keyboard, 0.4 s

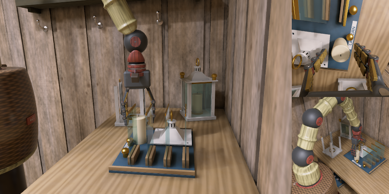R -35 265 800, 0 100 0, -100 0 0, 80. Base. Camera 365, -1 22 97, 100 4 0

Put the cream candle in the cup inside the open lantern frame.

> a1 f6 x37
